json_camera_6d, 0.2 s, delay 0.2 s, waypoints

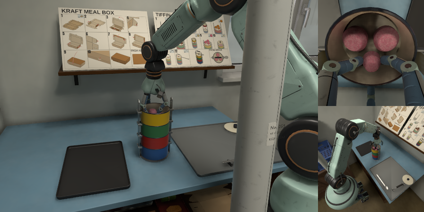R -27 17 914, -4 87 49, -97 -15 17, 64, tips 0 -26 146, 24 16 147, -56 32 146. Base. Camera 545, 3 -93 -37
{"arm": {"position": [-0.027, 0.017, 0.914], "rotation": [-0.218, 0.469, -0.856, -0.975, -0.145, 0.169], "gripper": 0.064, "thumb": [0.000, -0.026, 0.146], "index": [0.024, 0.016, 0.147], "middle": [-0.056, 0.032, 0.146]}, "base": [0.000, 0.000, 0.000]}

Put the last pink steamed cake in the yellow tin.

{"arm": {"position": [-0.026, 0.020, 0.915], "rotation": [-0.218, 0.469, -0.856, -0.975, -0.145, 0.169], "gripper": 0.060, "thumb": [0.000, -0.027, 0.145], "index": [0.024, 0.014, 0.147], "middle": [-0.056, 0.032, 0.146]}, "base": [0.000, 0.000, 0.000]}
